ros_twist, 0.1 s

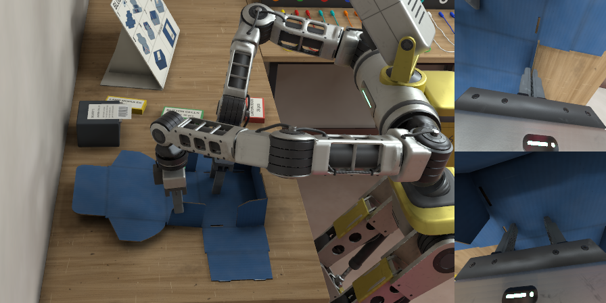R 441 -50 16, 14 0 -99, -1 100 0, 55. L 538 107 65, -11 1 -99, -1 100 1, 2. Base. Camera 595 1378 1093, -10 -82 -57, -99 9 5

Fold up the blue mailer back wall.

right_twist: {linear: {x: 0.000, y: 0.000, z: 0.000}, angular: {x: 0.00, y: 0.00, z: 0.00}}
right_gripper: {position: 0.055}
left_twist: {linear: {x: -0.082, y: 0.002, z: 0.046}, angular: {x: -0.01, y: -0.65, z: -0.01}}
left_gripper: {position: 0.004}
cmd_vel: {linear: {x: 0.000, y: 0.000}, angular: {z: 0.00}}
